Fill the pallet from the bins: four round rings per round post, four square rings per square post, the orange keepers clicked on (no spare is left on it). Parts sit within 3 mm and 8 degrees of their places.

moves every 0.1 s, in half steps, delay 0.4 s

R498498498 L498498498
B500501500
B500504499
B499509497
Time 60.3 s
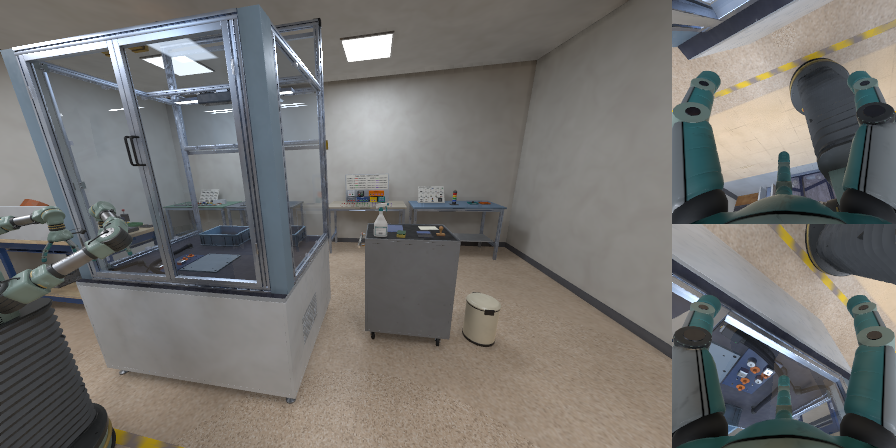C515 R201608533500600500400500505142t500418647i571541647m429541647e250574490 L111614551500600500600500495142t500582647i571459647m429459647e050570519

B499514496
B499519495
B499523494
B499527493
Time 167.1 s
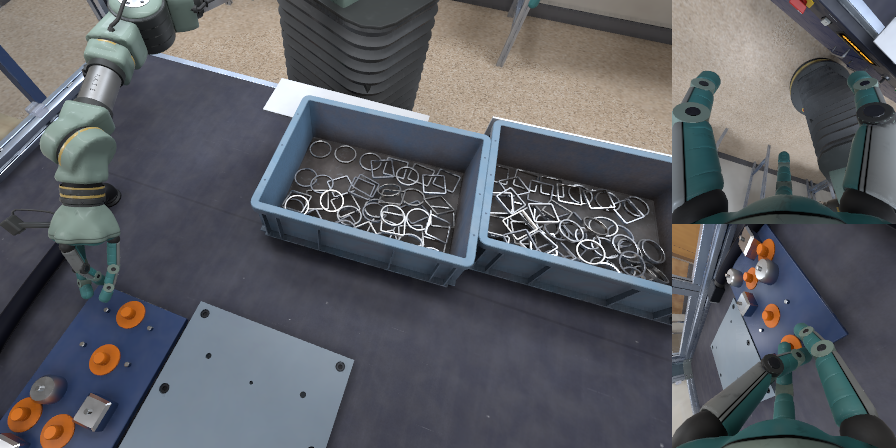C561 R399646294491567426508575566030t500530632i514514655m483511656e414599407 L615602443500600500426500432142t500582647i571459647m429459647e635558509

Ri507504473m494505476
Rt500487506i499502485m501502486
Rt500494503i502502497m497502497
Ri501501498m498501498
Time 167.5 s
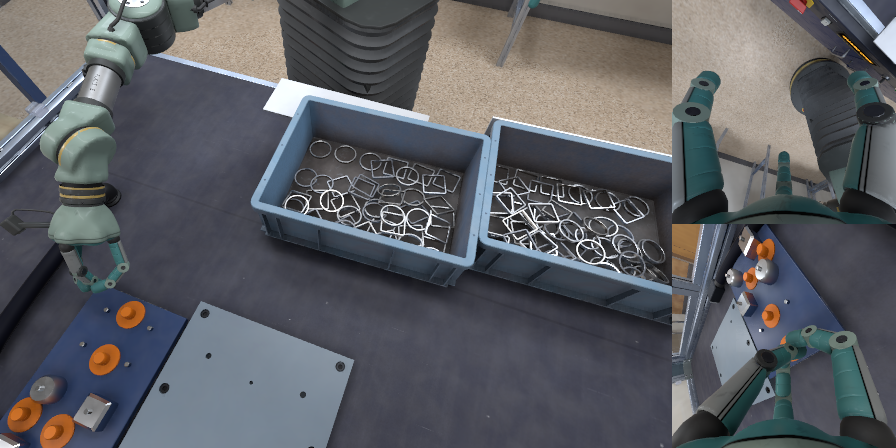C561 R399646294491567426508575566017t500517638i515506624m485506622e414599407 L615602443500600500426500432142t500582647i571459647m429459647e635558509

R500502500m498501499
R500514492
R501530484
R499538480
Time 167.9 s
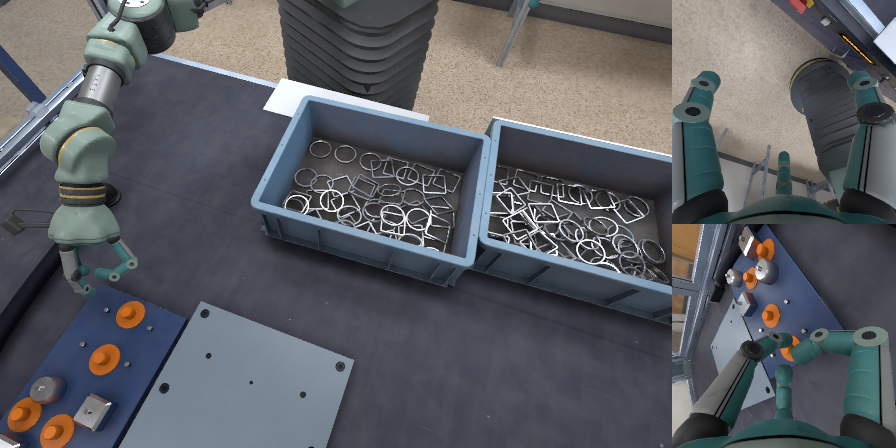C561 R399646294491567426508575566009t500501646i516509609m484509609e414599407 L615602443500600500426500432142t500582647i571459647m429459647e635558509

R501538482
R501530486
R500522494502500502500
R500518498
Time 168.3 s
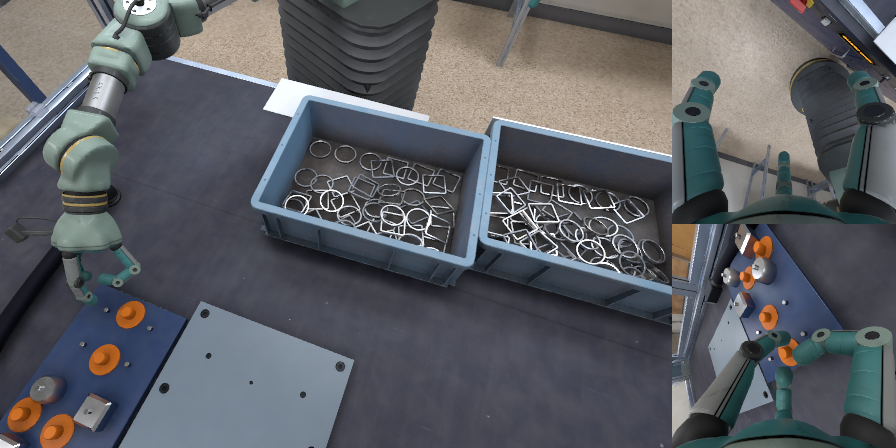C561 R399651291491567426508575566010t500500647i516510608m484509608e418601403 L615602443500600500426500432142t500582647i571459647m429459647e635558509

R500516500
R500516500
R502514502
hold
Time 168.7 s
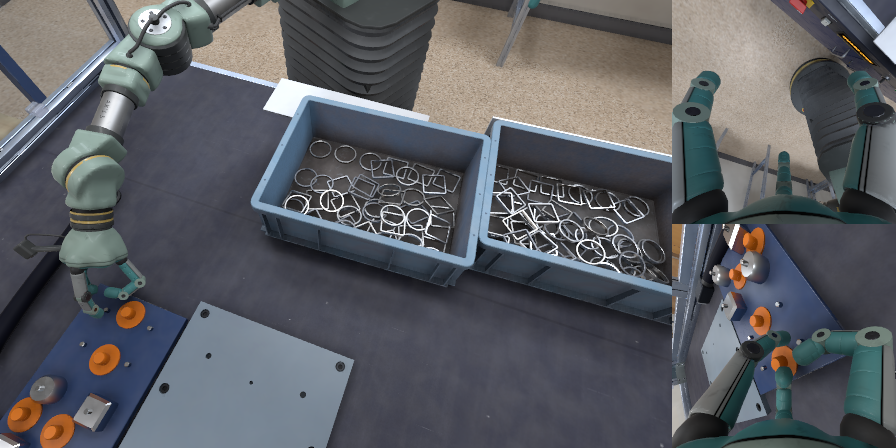C561 R399657289491567427508574567010t500500647i516510608m484509608e423605399 L615602443500600500426500432142t500582647i571459647m429459647e635558509

hold
R502496504
hold
hold
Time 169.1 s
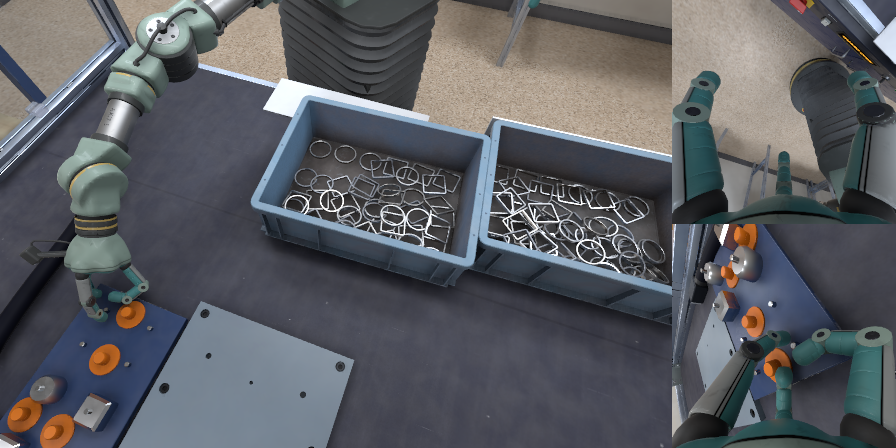C561 R399660288490567427508574567010t500500647i516510608m484509608e425607398 L615602443500600500426500432142t500582647i571459647m429459647e635558509

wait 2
R502500508
R502502510
R502502512
R501502514
R501502516
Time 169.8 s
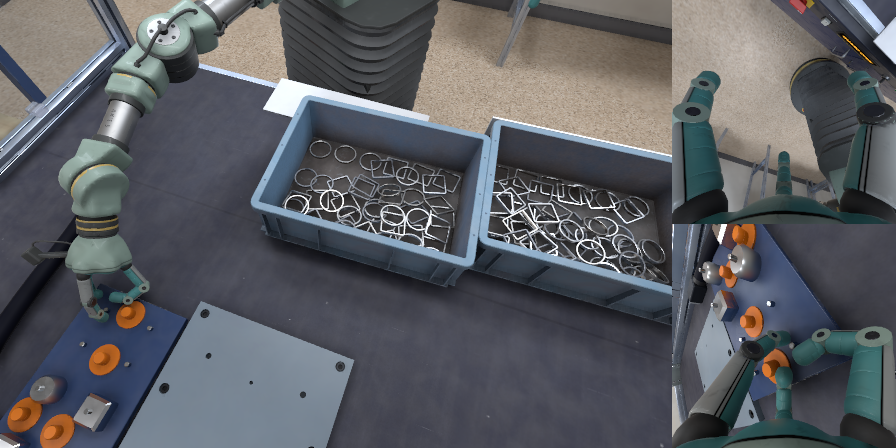C561 R399660288490567427508574567010t500500647i516510608m484509608e425607398 L615602443500600500426500432142t500582647i571459647m429459647e635558509

R501502516t500503498
R501502518t500505497
R501502520t500508496
R501502524t500509495
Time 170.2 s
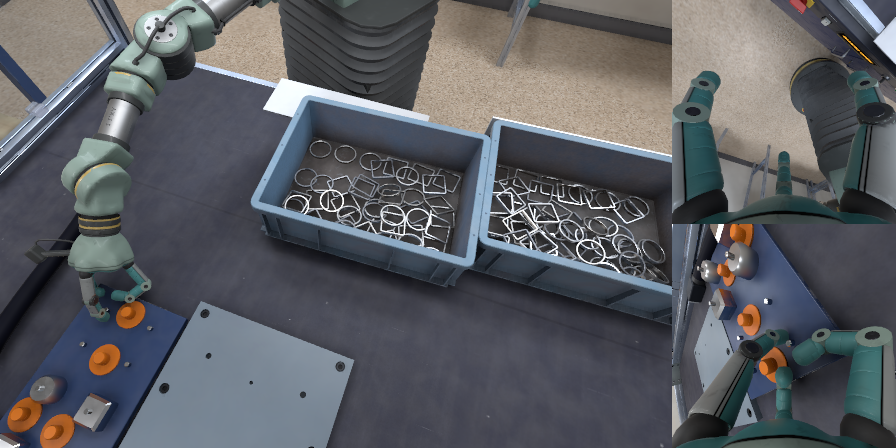C561 R399661289490567426508574567011t500497648i516510608m484509608e422606400 L615602443500600500426500432142t500582647i571459647m429459647e635558509

R501502528t500510495
R499502530t500515493
R499502534t500518492
R499502536t500521491
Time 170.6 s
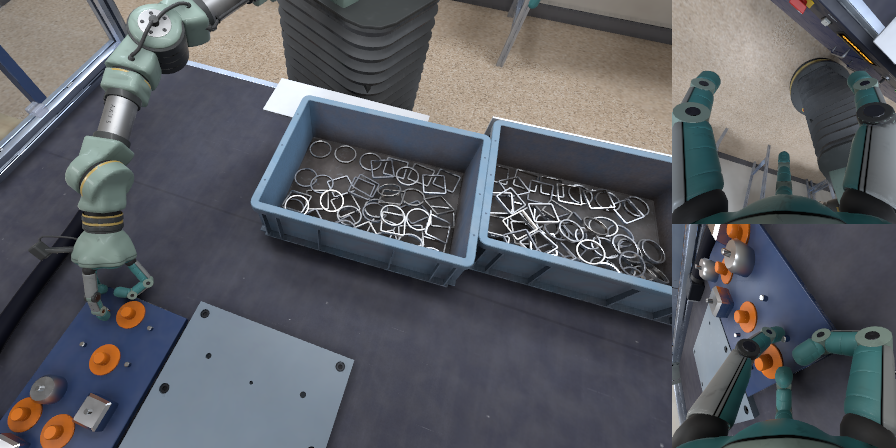C561 R399662291490567426508574566016t500490651i516509608m484509608e419604402 L615603443500600500426500432142t500582647i571459647m429459647e635558509

R499502540t500527487i500502502
R496502544t500531484i500503502
R488502542t500523486
R499510532t500519487i501500500
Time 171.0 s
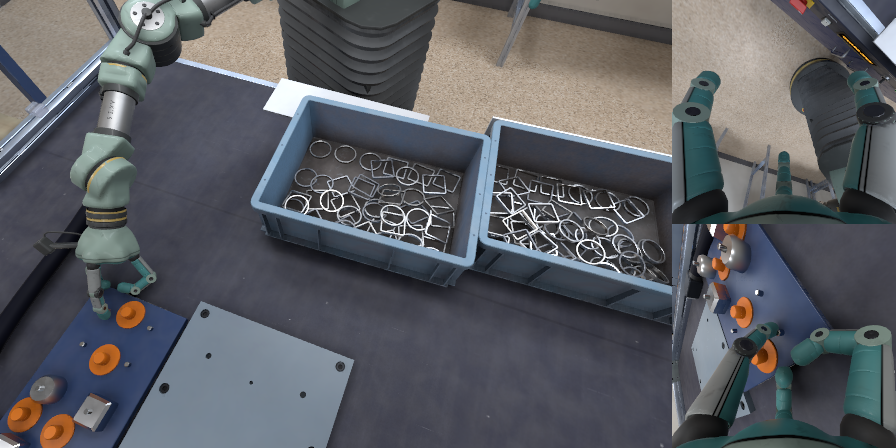C561 R400662294491567426507575566021t500481654i516508607m484509608e416601405 L616603443500600500426500432142t500582647i571459647m429459647e635558510

R501512526i500499499
R505512520
Rt500515490
Rt500515490
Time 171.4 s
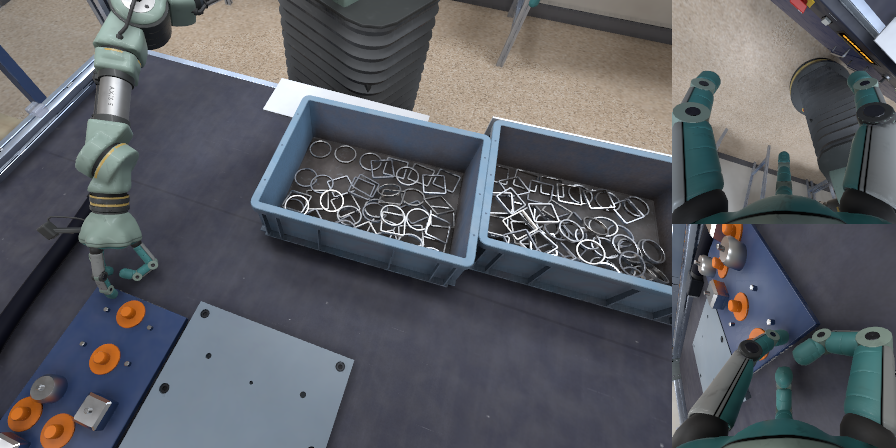C561 R399661301490566425508575565010t500500646i516510609m484509608e411597411 L615602444500600500426500432142t500582647i571459647m429459647e635557509

hold
hold
R504498500t500515491
R502484494
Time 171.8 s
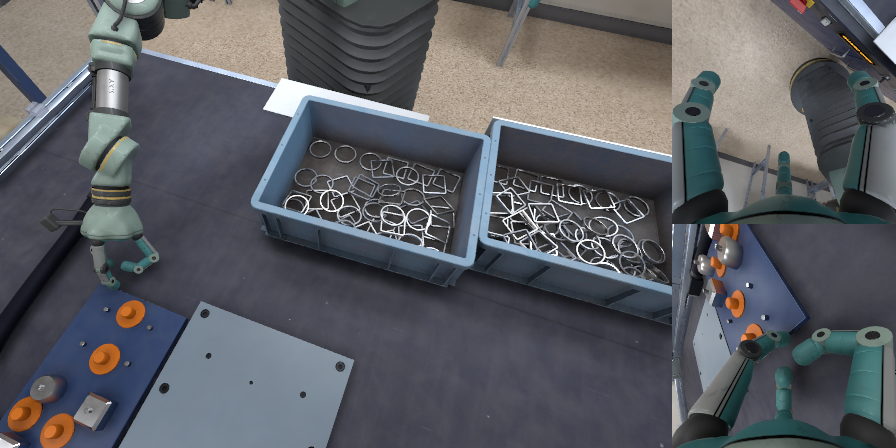C561 R399661303490566425508575565010t500501646i516509608m484509608e410595412 L615603443500600500426500432142t500582647i571459647m429459647e635558509

R501468476t500502500
R499466466t500489507
R500474456t500488508
R498484452t500490506
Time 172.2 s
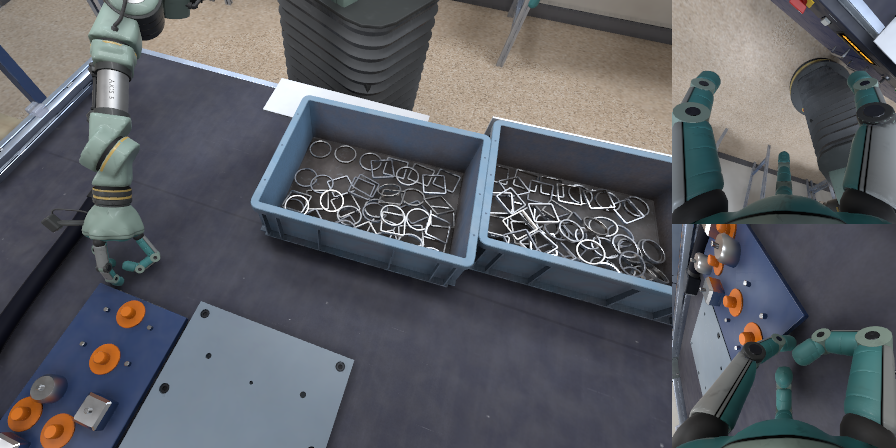C561 R400661302490567426508574567018t500514638i516509608m484509608e410596412 L615603443500600500426500432142t500582647i571459647m429459647e635558509

R498490450
R498496454
R499504472
R500510490
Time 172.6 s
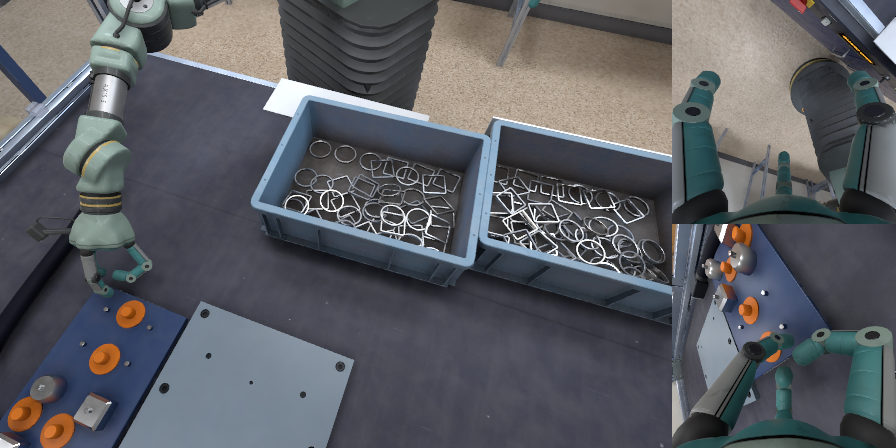C561 R399656295491567427508574567011t500503645i516509608m484509608e416600406 L616602443500600500426500432142t500582647i571459647m429459647e635558509

R500512502
R498514506
R502514506
R502510506
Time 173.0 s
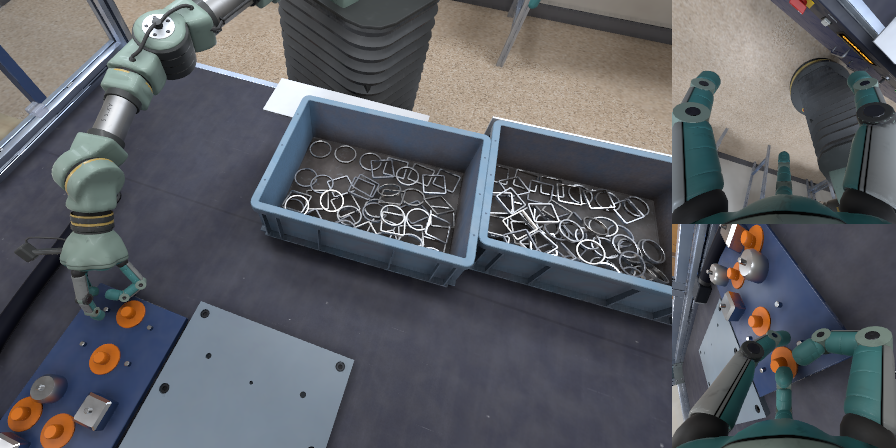C561 R399658288491568427508574567009t500500647i516509608m484509608e424606398 L615603443500600500426500432142t500582647i571459647m429459647e635558509

hold
hold
hold
hold
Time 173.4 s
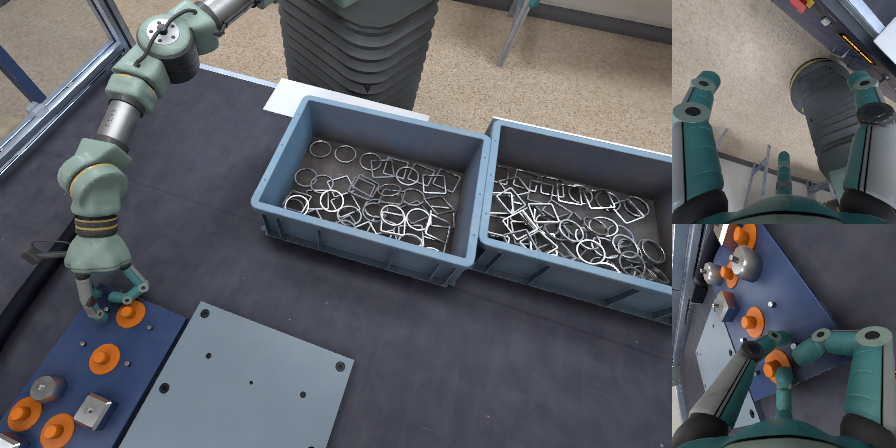C561 R399661288490567427508574567009t500500647i516509608m484509608e425607398 L615602443500600500426500432142t500582647i571459647m429459647e635558509

hold
R502502506t500501499
R502506506
R502512508t500501499
R502516508
R502518510t500503498
R502520508t500505497
